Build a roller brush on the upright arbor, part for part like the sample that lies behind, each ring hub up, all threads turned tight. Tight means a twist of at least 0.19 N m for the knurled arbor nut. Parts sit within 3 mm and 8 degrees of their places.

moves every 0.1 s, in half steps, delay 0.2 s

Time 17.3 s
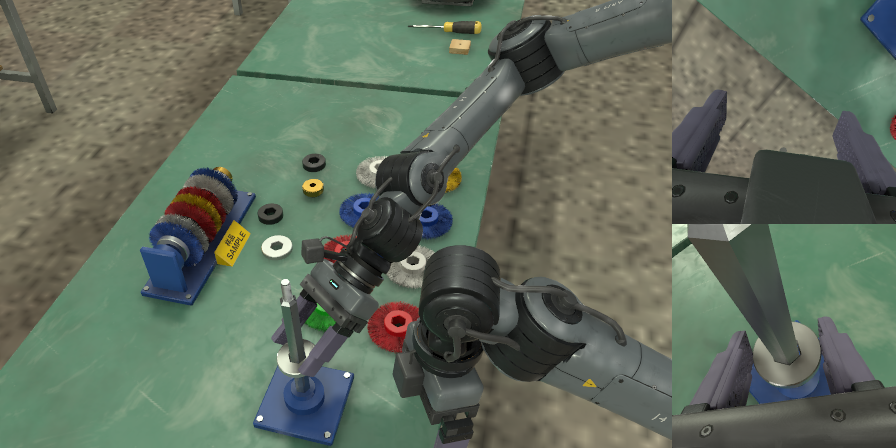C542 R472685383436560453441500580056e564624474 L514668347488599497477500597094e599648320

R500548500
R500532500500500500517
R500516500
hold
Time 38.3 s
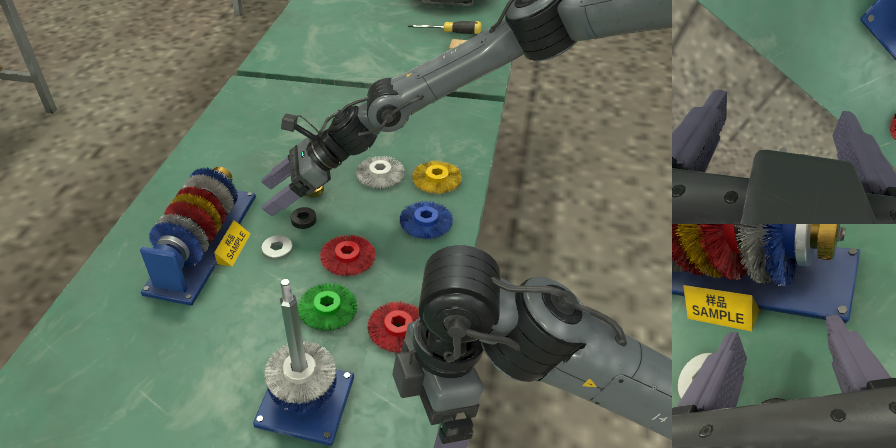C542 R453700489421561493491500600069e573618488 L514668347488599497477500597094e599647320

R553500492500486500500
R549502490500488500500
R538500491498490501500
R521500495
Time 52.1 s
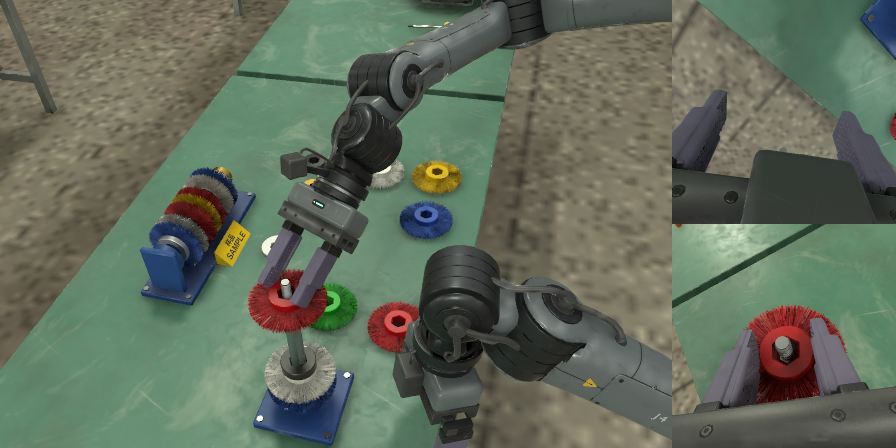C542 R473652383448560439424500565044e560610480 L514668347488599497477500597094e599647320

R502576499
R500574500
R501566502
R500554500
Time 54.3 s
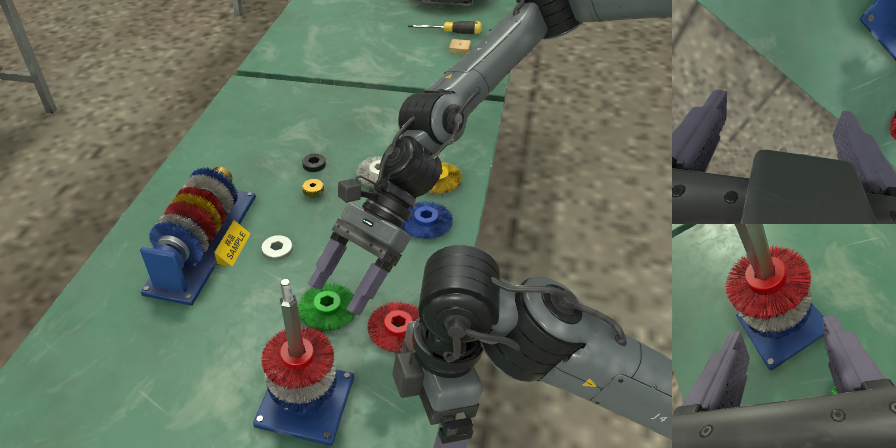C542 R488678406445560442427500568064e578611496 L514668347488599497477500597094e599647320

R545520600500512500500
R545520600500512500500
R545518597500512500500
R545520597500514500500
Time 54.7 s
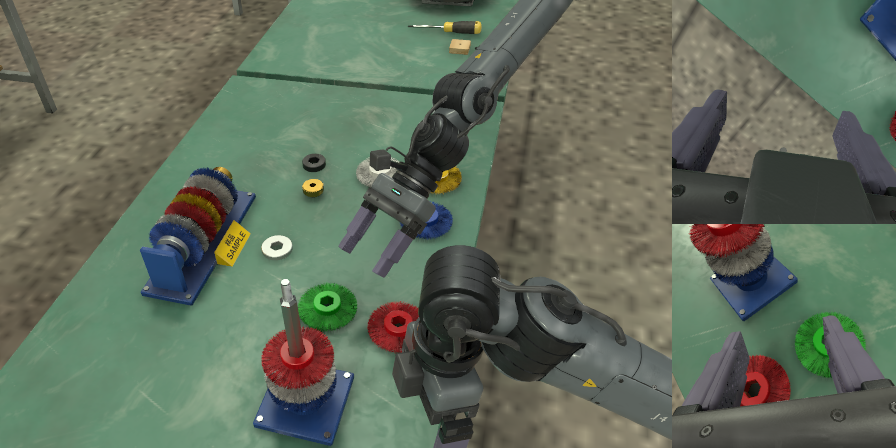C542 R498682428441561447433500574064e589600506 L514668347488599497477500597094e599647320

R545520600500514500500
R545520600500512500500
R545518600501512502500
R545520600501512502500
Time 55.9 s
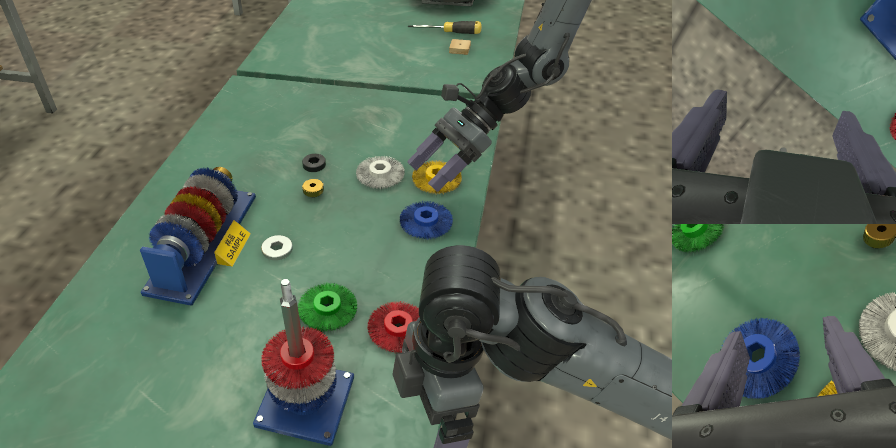C542 R529694494428560466457500590064e601580513 L514668347488599497477500597094e599647320

R528512561500508500500
R516508533
hold
hold
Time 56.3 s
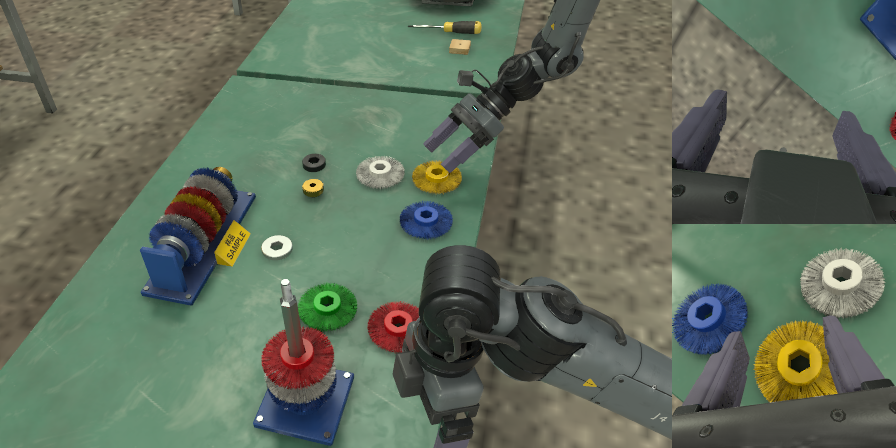C542 R537697511426560471464500593064e602584513 L514668347488599497477500597094e599647320

hold
hold
R494516499500502500500
R488534496
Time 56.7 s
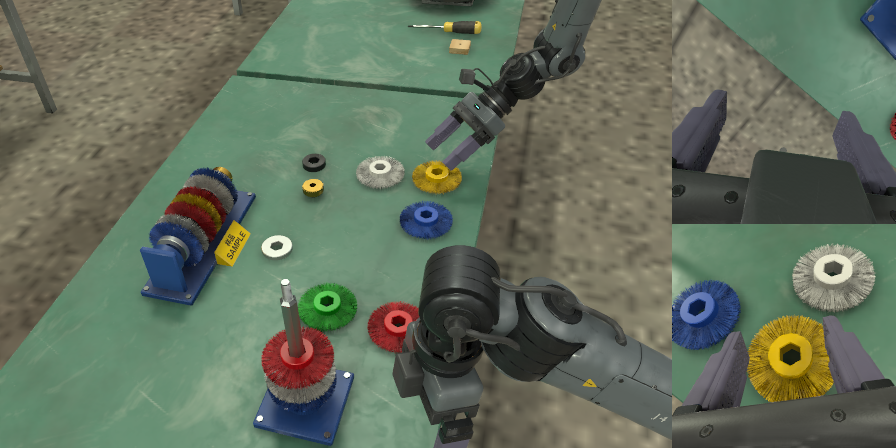C542 R538698512425560472465500594064e602584513 L514668347488599497477500597094e599647320

R489540495500502500500
R493534497500502500473
R497522499
R500510500
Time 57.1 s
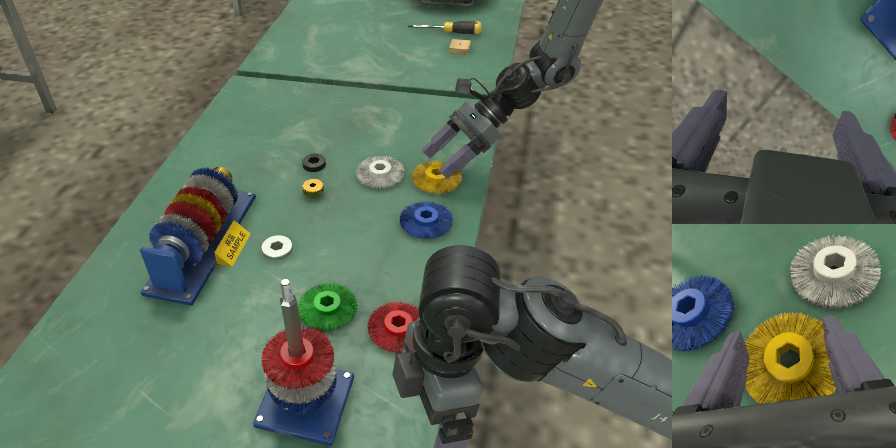C542 R536704512425560472466500594064e602590512 L514668347488599497477500597094e599647320

R500504500
hold
R500502500500500500490
R500502500500500500490
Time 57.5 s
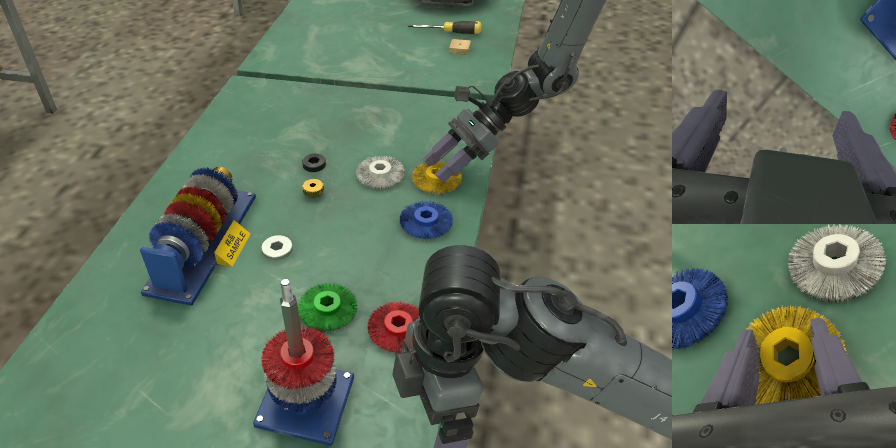C542 R535706512425560473466500594045e602593512 L514668347488599497477500597094e599647320

R500498500
R501478497
R497454492
R483440473500496500500
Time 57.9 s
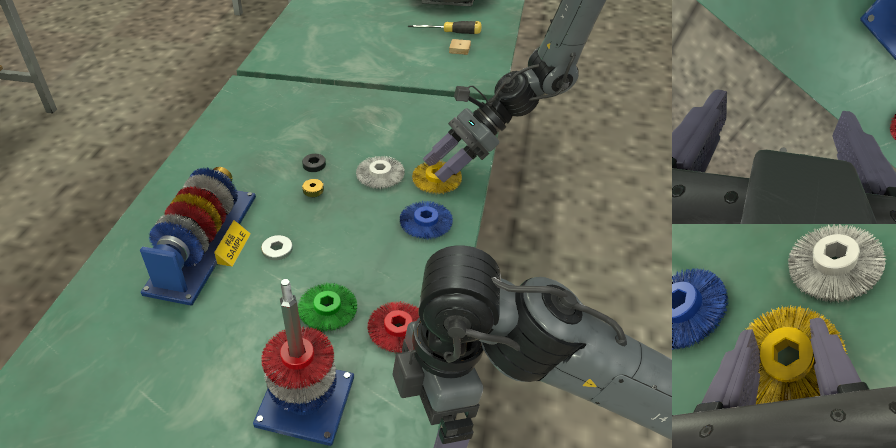C542 R535706511425560473466501594044e602593512 L514668347488599497477500597094e599647320

R470436443500492500500
R462442424500490500500
R459448416500490500500
R460450414500488500500e507464500
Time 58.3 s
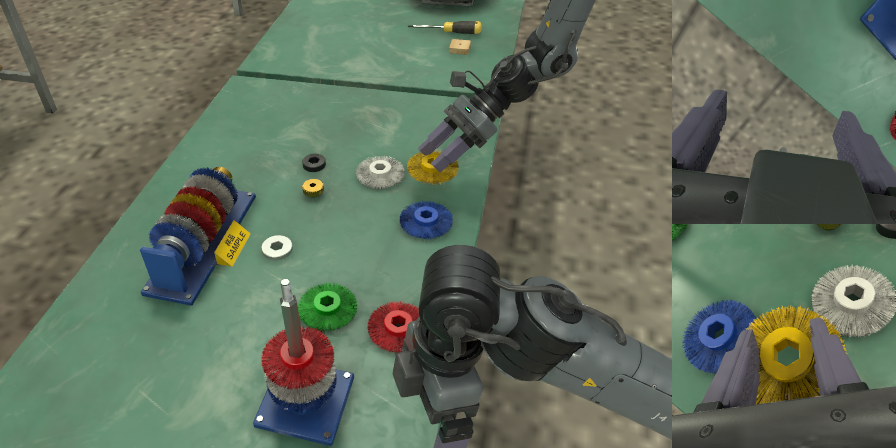C542 R531693503426560471463500593044e601581513 L514668347488599497477500597094e599647320

R457450413500488500500
R457450413500490500500
R458452415500490500500
R458452415500488500500
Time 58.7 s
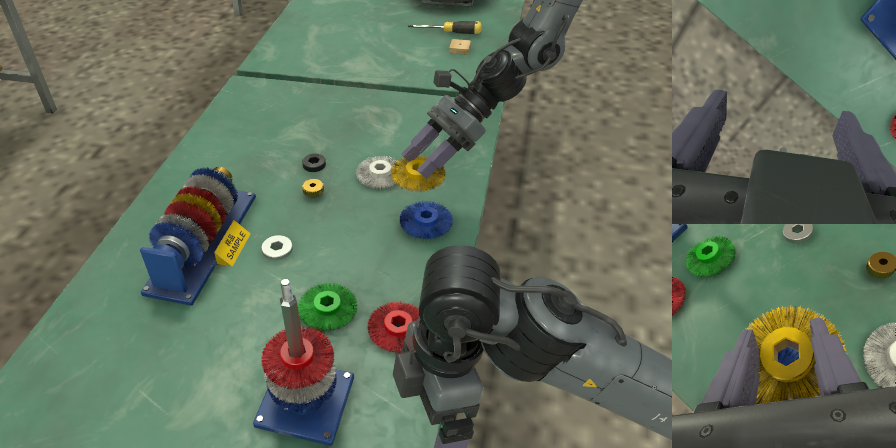C542 R522682484428560465456500590044e602572512 L514668347488599497477500597094e599648320

R458450415500488500500
R458450415500490500500
R460450414497490499500
R460452414497488499500
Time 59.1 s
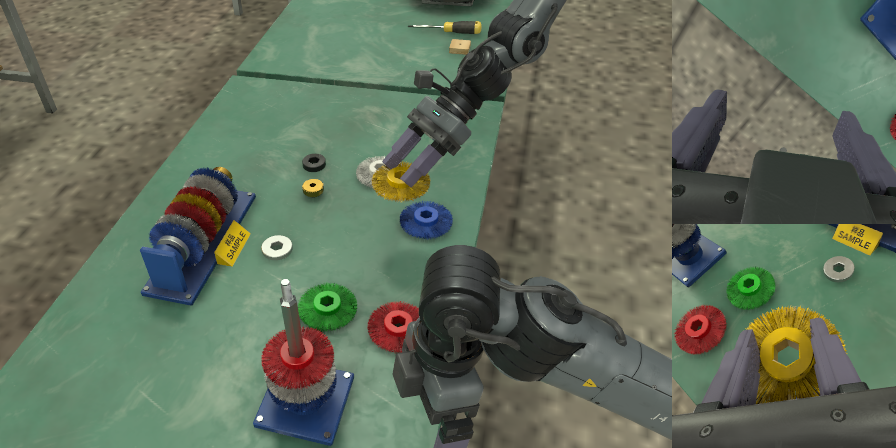C542 R513671465432560459448499586044e602569512 L514668347488599497477500597094e599648320

R458450415500488500500
R458450415500490500500
R457450413500490500500
R457452413500490500500
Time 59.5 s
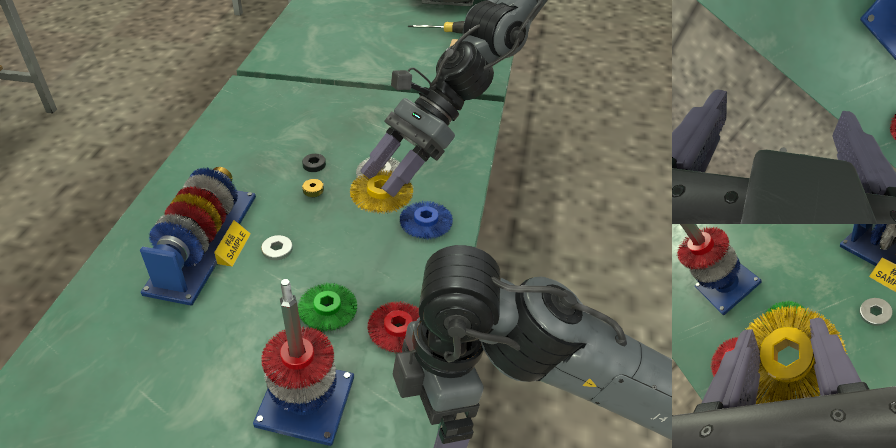C542 R504661446435560453441500581044e600573512 L514668347488599497477500597094e599648320

R458452415500490500500
R458450415500488500500
R458450415500488500500
R460452414500490500500
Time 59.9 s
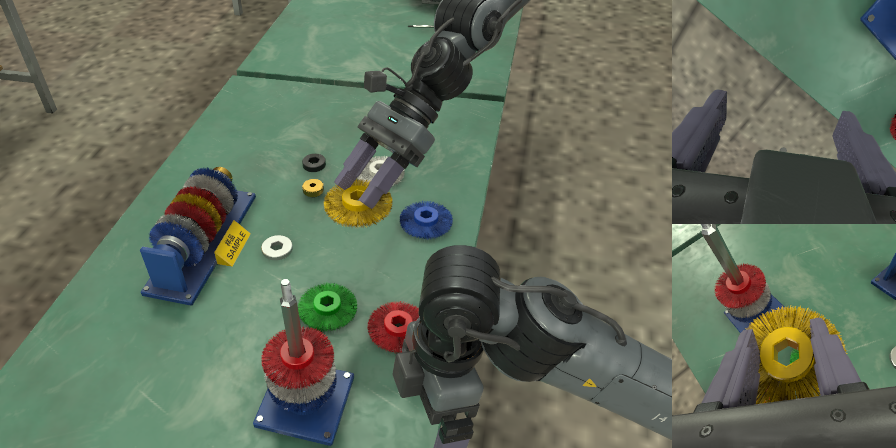C542 R494650427439560448435500576044e594585510 L514668347488599497477500597094e599648320

R460454414500490500500
R456462411500490500500
R454474408500492500500e421540431
R455488407500492500500
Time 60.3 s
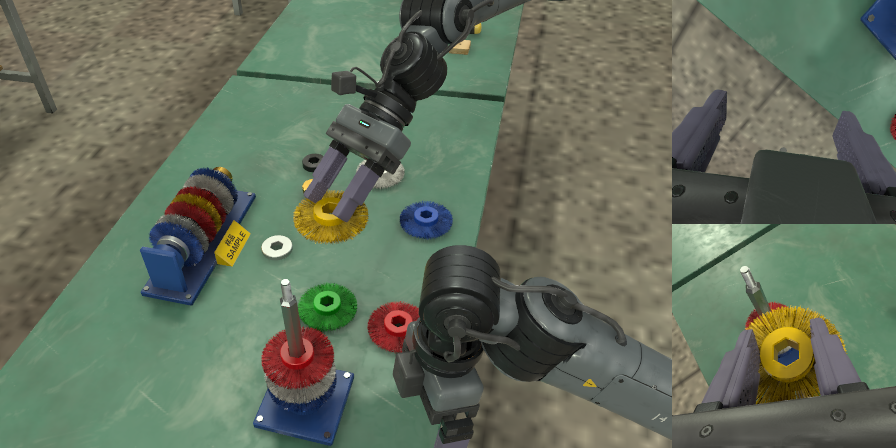C542 R485640408444560443429500571044e580601501 L514668347488599497477500597094e599648320

R457498410500494500500
R464504423500496500500
R473504443500496500500
R485502471
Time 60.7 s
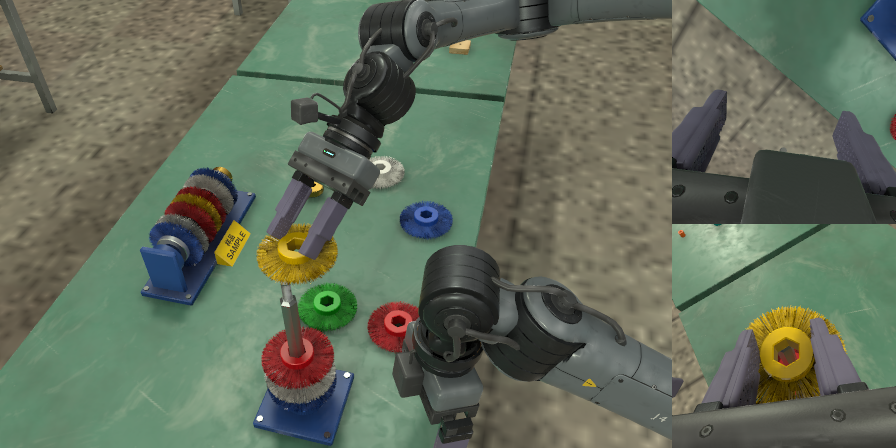C542 R475638388447560440425500566044e564609485 L514668347488599497477500597094e599647320

R494500492
hold
hold
R500518500
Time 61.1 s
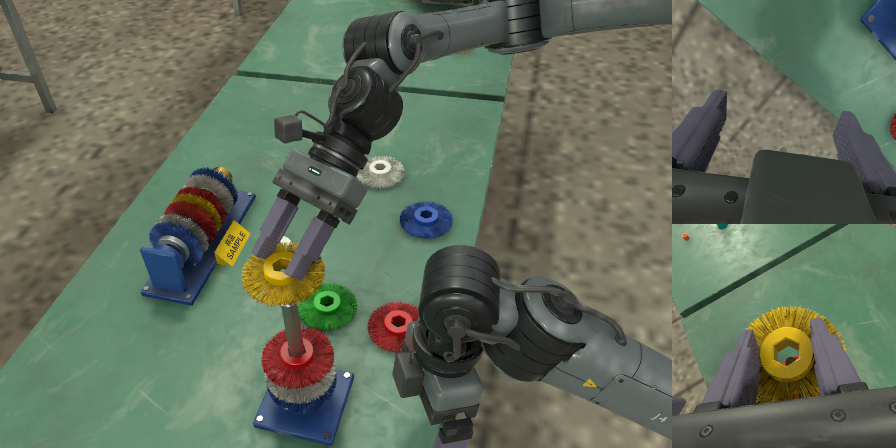C542 R473638382448560440424500565044e559611478 L514668347488599497477500597094e599647320

R500538500
R502544499
R502542499
R500536500
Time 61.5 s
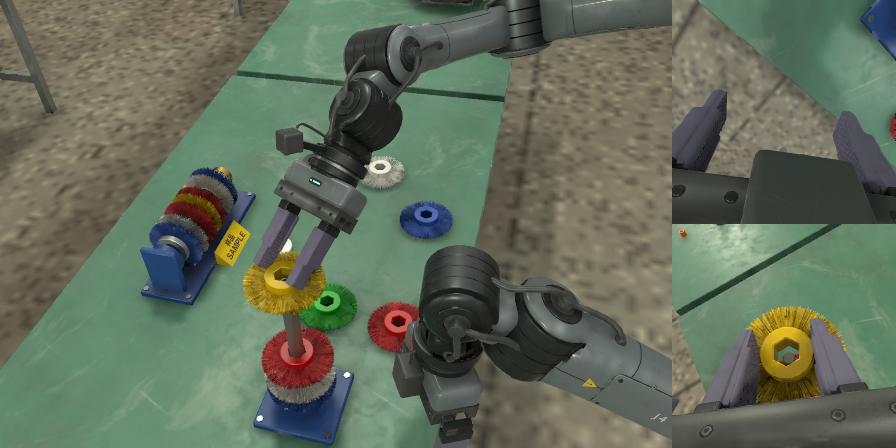C542 R473643382448560440424500565044e559612478 L514668347488599497477500597094e599647320

R499532503
R498538501
R500554500
R502566499
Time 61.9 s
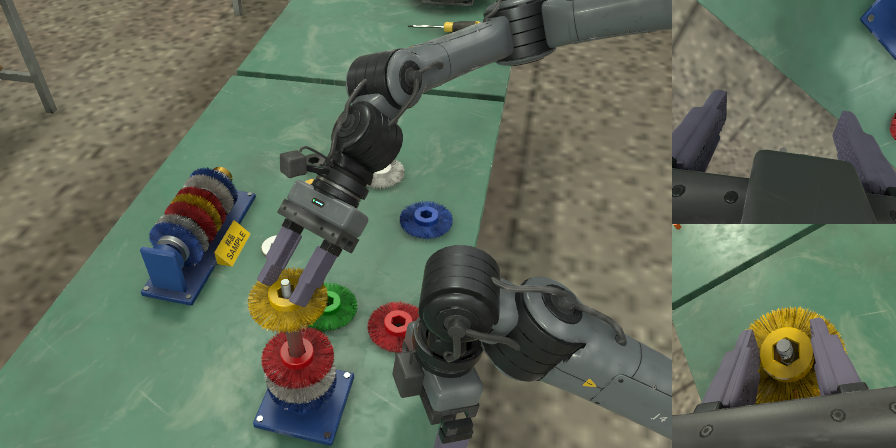C542 R472651383448560440424500565044e561615478 L514668347488599497477500597094e599647320

R500574500
R500572500
R502562499
R500544500
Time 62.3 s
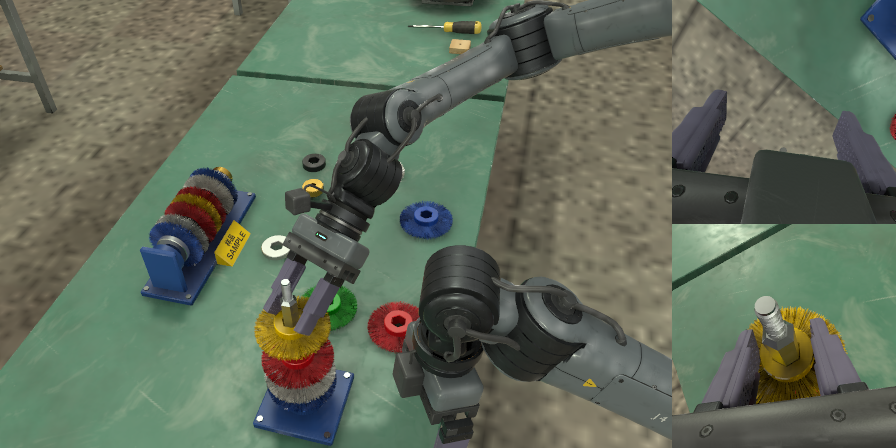C542 R473666382448560440424500565044e563620477 L514668347488599497477500597094e599647320

R500530500500500500517
R500516500
hold
hold
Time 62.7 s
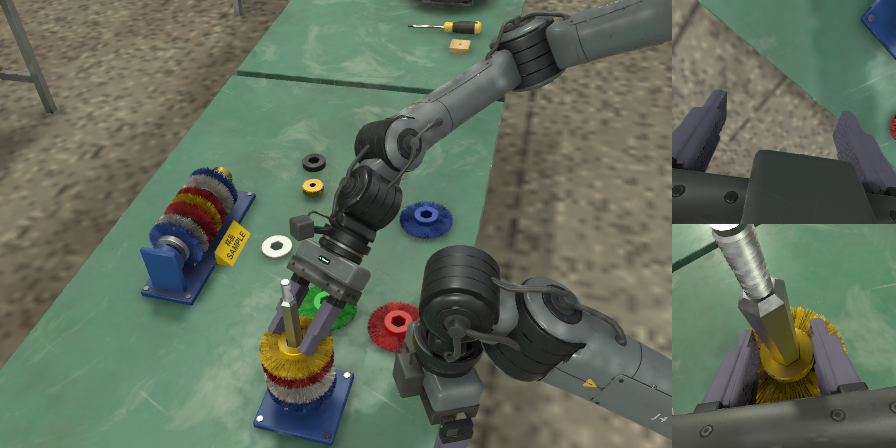C542 R473675382448560440424500565044e564624475 L514668347488599497477500597094e599647320

hold
hold
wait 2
R514494517
R533488538500500500503
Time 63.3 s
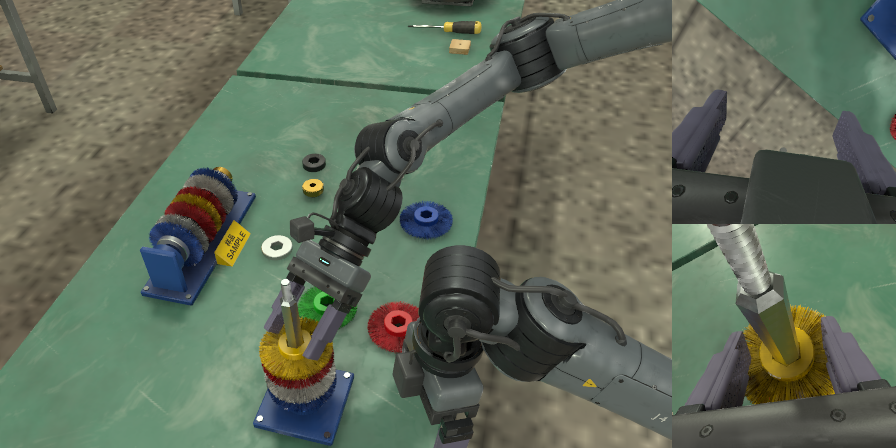C542 R473675382448560440424500565061e564624475 L514668347488599497477500597094e599647320

R553490559500502500500
R565498569500508500500
R569520569500516500500
R569544562500524500500
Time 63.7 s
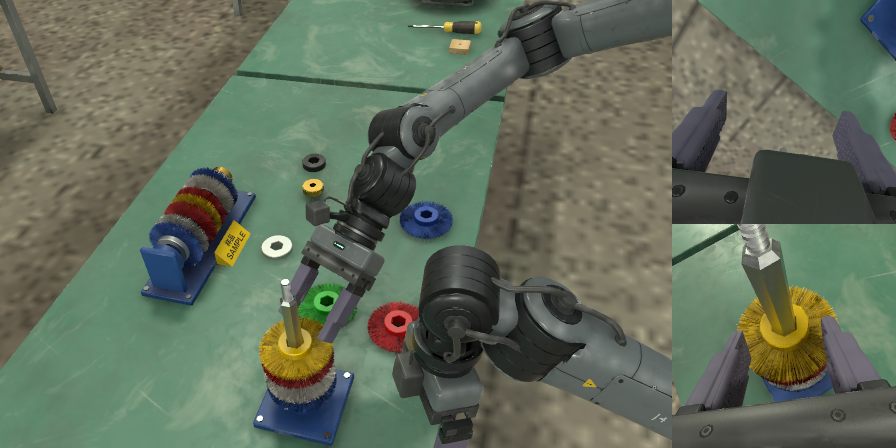C542 R479673390447560440425500566061e570621483 L514668347488599497477500597094e599647320

R569560554500530500500
R568566553500532500500
R565568552500532500500
R562564552500530500500
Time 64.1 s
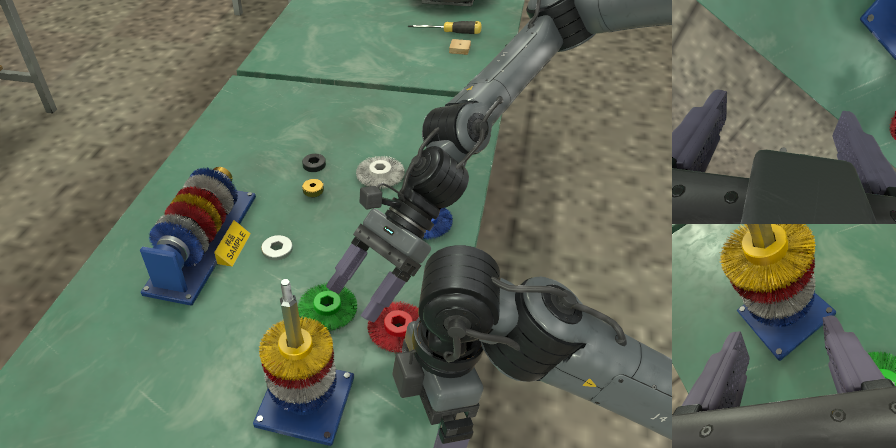C542 R494681404438560450437500578064e584618496 L514668347488599497477500597094e599647320

R556556542500526500500
R540542530499520503500
R521522517501512502500
R506506505500504500500
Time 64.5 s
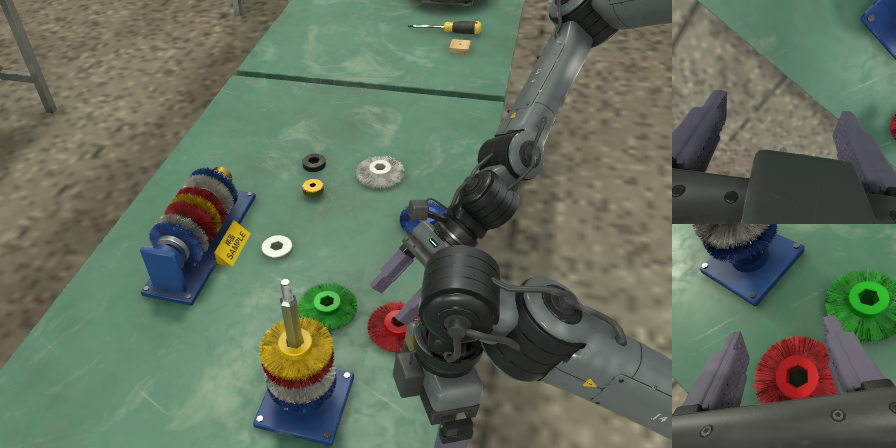C542 R508695415429561465456500590064e593620500 L514668347488599497477500597094e599647320

R497500499
hold
hold
hold
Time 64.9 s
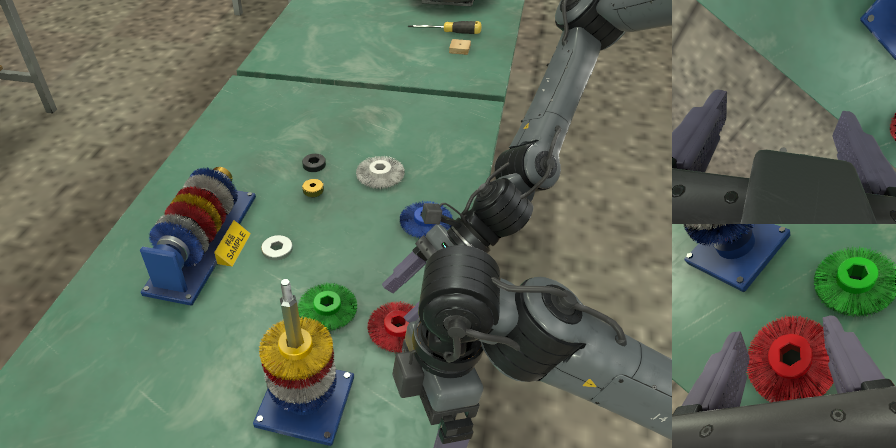C542 R511698417427560468460500592064e595621500 L514668347488599497477500597094e599647320

hold
R499500498
hold
hold
hold
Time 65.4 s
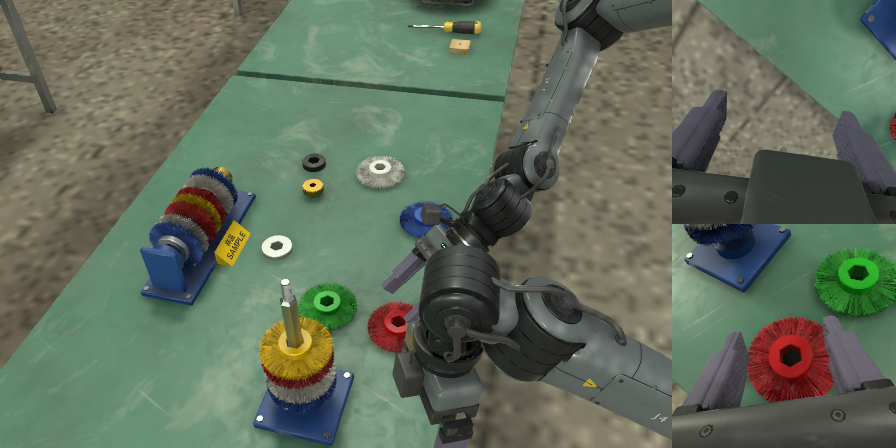C542 R511698416427560468460500592064e595621500 L514668347488599497477500597094e599647320

R496516498
R492534496
R492538496500498500500
R495534496500498500473
R497522499
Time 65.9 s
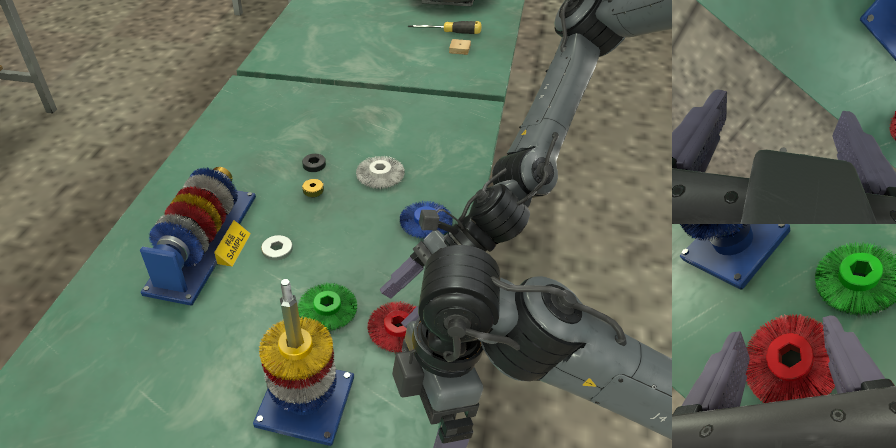C542 R510701416427560468460500592064e595624498 L514668347488599497477500597094e599647320

R500512500
hold
hold
R500500500500500500488
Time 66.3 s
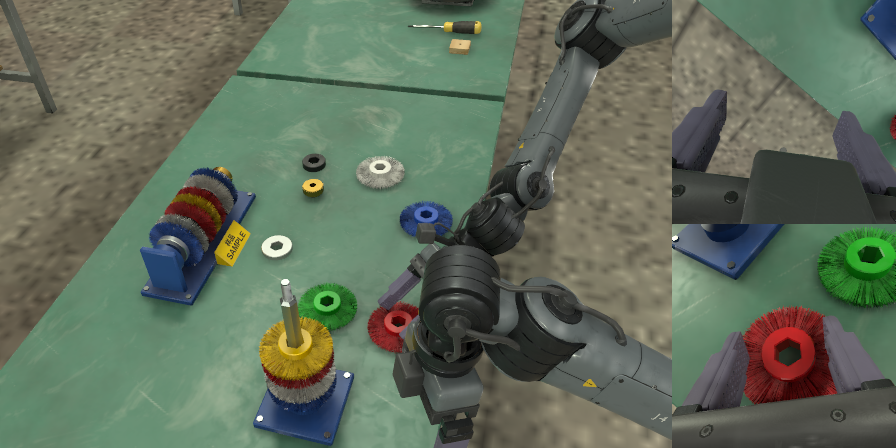C542 R509707415427560468460500591059e595627496 L514668347488599497477500597094e599647320

hold
R500496500
R500474500
R496450498
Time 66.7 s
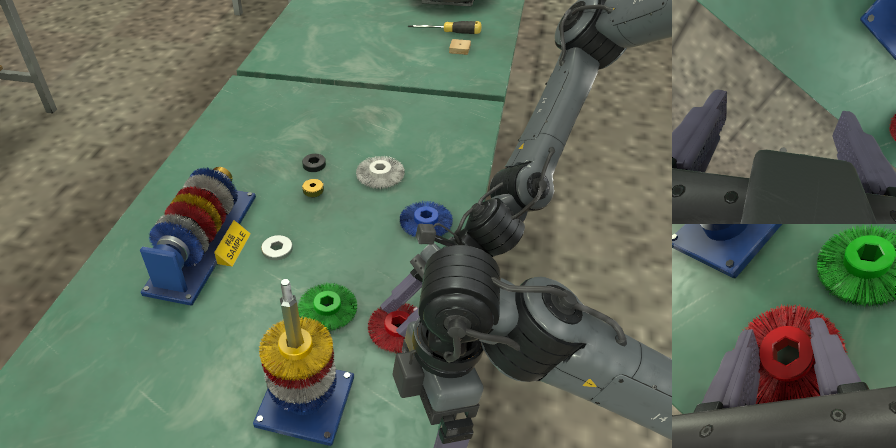C542 R509707416427560468460500591044e595627496 L514668347488599497477500597094e599647320

R487424492500494500500
R480408482500490500500
R473400475500488500500
R470400470500486500500
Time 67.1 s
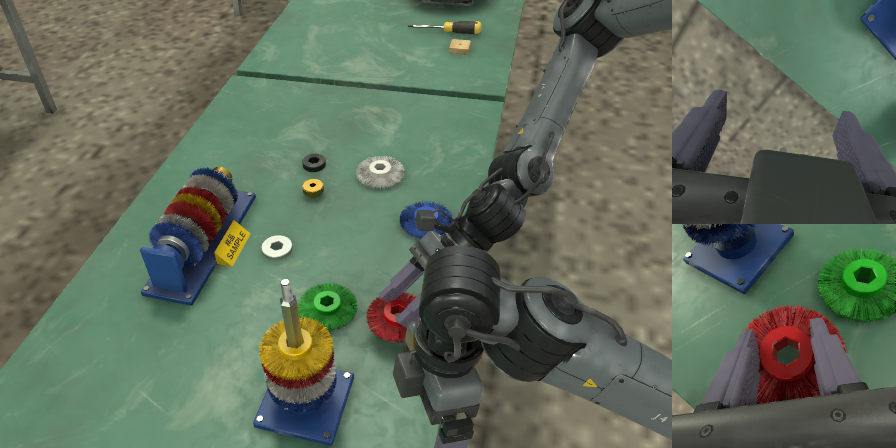C542 R508697415427560467458500591044e594622499 L514668347488599497477500597094e599647320

R468400468500484500500
R468400471500484500500
R468400471500484500500
R468400471500486500500
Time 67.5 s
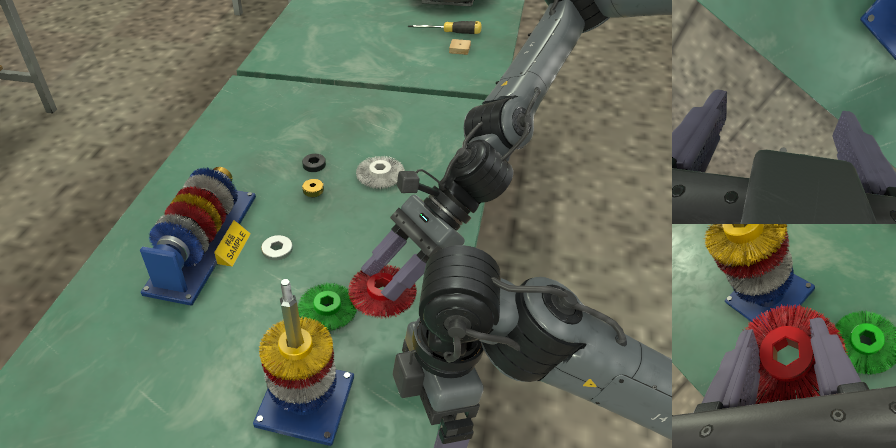C542 R502675409431560460449500586044e589613501 L514668347488599497477500597094e599647320

R468400471499486498500
R467402469499484498500
R458412461500482500500
R446428450500482500500
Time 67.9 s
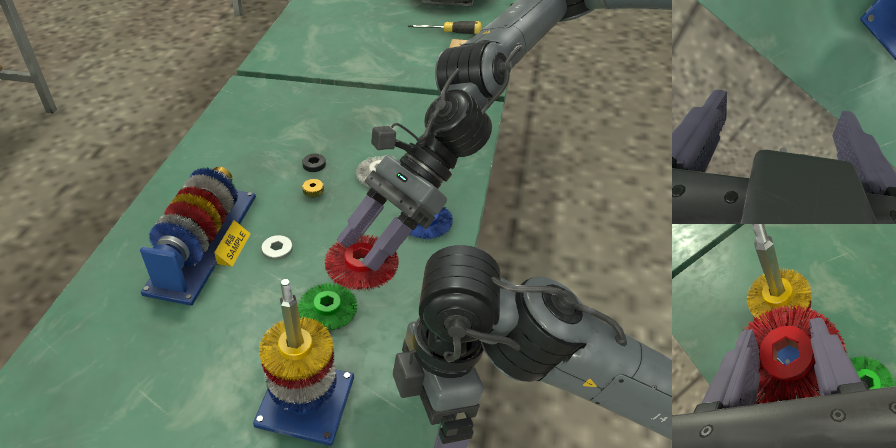C542 R495653402436560452440500580044e582608500 L514668347488599497477500597094e599647320

R434458439500484500500
R427486433500484500500
R436500442500486500500
R452504458501490502500
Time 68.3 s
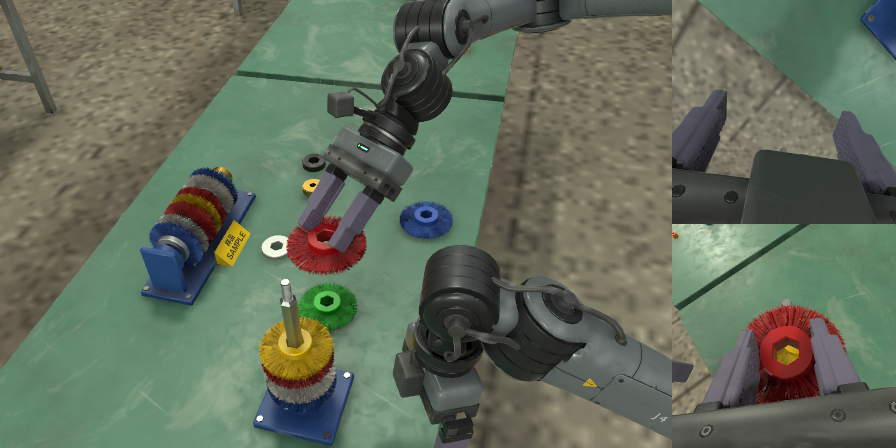C542 R483638392443560444430500571044e568610489 L514668347488599497477500597094e599647320

R474504479
R493502493500498500500
hold
hold
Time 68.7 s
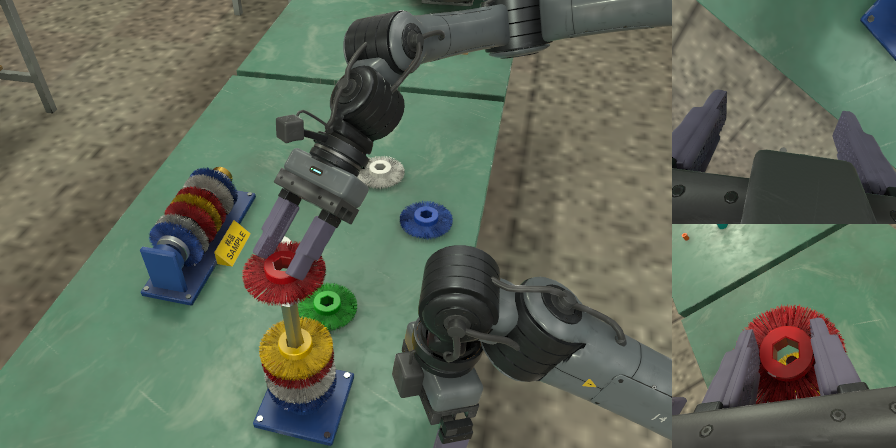C542 R473638382448560440424500565044e559612477 L514668347488599497477500597094e599647320

hold
hold
R499500503
hold
hold
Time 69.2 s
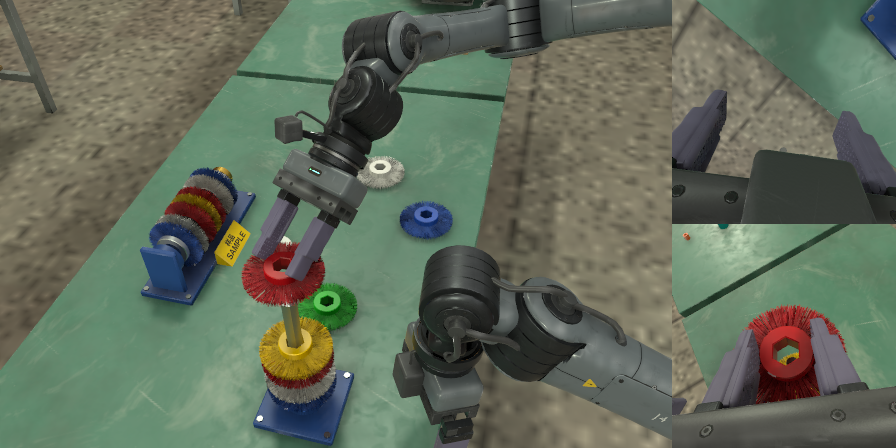C542 R473638382448560439424500565044e559612477 L514668347488599497477500597094e599647320

hold
R500522500500504500500
R500542500500506500500
R502546499
R500542500
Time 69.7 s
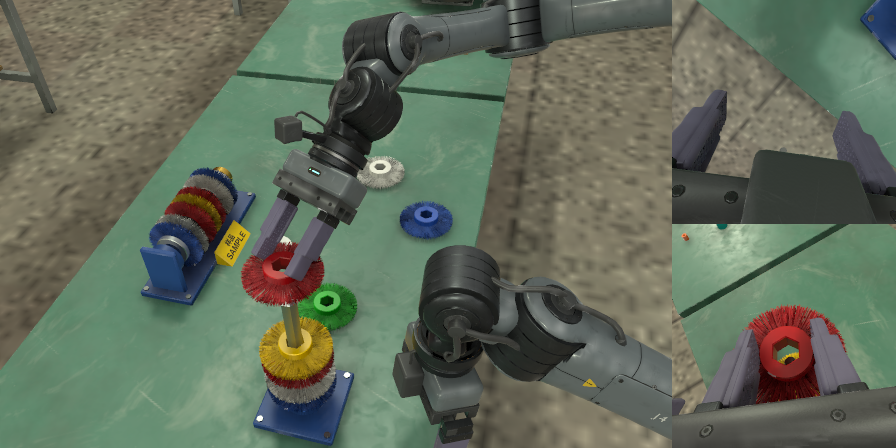C542 R472640383447560440425500566044e559613477 L514668347488599497477500597094e599647320

R498536501
R500536500
R502548499
R502562499
